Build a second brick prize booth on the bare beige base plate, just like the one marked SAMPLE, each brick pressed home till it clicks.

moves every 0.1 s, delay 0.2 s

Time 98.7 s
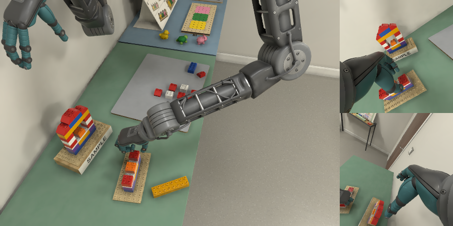C550 R423582367500600500454500411096t515488623i521606624m504606625r487607622e434606441 L468673362500600501599500486040t515481624i524426625m506426625r490460565e574597383

L519504552
L519505553500502500500e517494531
L518505552500502500500e516494532
L518505552500502500500e514493532
L518505552500502500500
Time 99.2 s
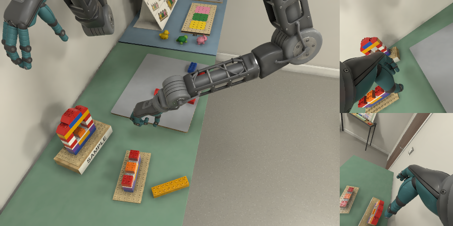C550 R423582367500600500454500411096t515488623i521606624m504606625r487607622e434606441 L477674390500600500598500482039t515480624i524426625m506426625r490460566e584594398

L518505552
L518505552500502499500
L519505552
L519506552500502500500
L518507551
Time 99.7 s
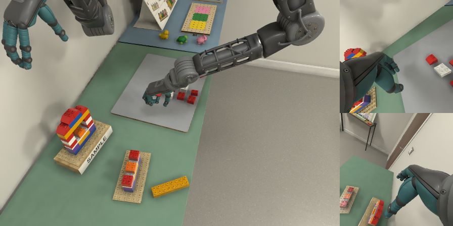C550 R423582367500600500454500411096t515488623i521606624m504606625r487607622e434606441 L485676415500600500598500480039t515480624i524426625m506426625r490460566e589589411

L517508547500501500500
L514512538500501500500
L510515527
L504514514
L501511505
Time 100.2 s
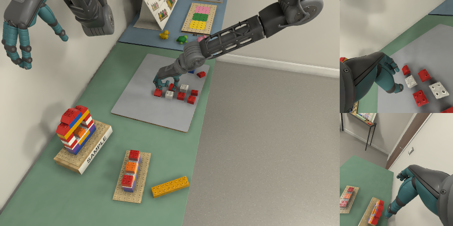C550 R424582367500600500454500411096t515488623i521606624m504606625r487607622e434606441 L493680440500600500597500478039t515480624i524426625m506426625r490460566e591583427

L500507500
hold
hold
hold
L501504499
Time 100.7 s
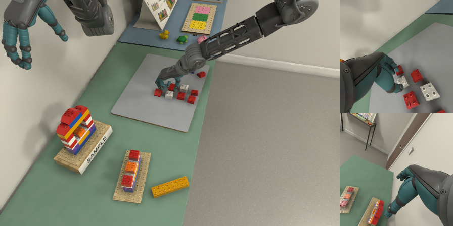C550 R423582367500600500454500411096t515488623i521606624m504606625r487607622e434606441 L494685443500600500597500477039t515480624i524426625m506426625r490460566e589584429

L501509499
L500515500
L500517500
L501514500
L500509499t500495500i500505500m500505500
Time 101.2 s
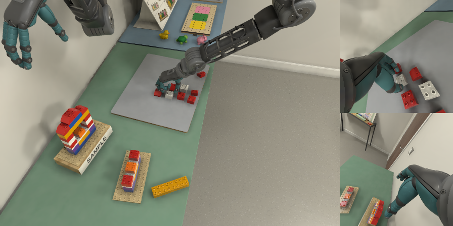C550 R423582367500600500454500411096t515488623i521606624m504606625r487607622e434606441 L494690443500600500597500477039t515480624i524426625m506426625r490460566e588585428

L500505500
L500503500t500495500i500505500m500505500
L500501500t500496500i500505500m500505500
Lt500496500i500502500m500505500
Lt500493498i500503499m500503499
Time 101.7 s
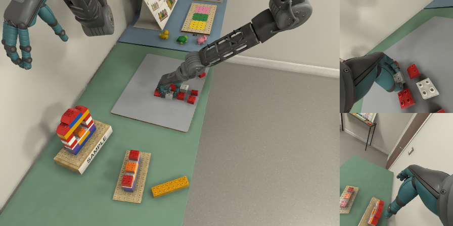C550 R423582367500600500454500411096t515488623i521606624m504606625r487607622e434606441 L495693443500600500597500477029t515476625i524432626m506432626r490460566e586588427

Lt502477493i499510497m499509496r500499498
Lt504463485i498518494m499516492r500500497
Lt504460482i497520493m499519491
L500497500i497521493m499520491r500500497
L500491500r500500497
L499483497
